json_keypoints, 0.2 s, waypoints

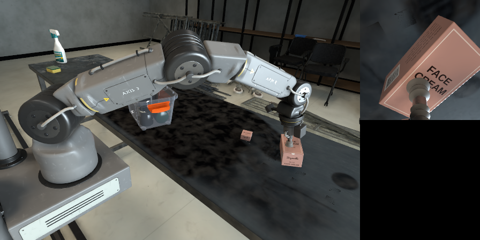R 626 -369 97, 18 -13 -98, 97 -11 19, 0. Base. Camera -54 -548 518, 61 63 -48, 73 -69 2
{"arm": {"points": [605.3, -352.5, 214.1, 616.6, -367.4, 95.1, 636.1, -369.7, 98.9]}, "base": [0.0, 0.0, 0.000]}

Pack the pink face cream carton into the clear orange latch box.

{"arm": {"points": [586.5, -311.0, 246.9, 610.9, -333.0, 131.1, 630.1, -331.5, 136.6]}}
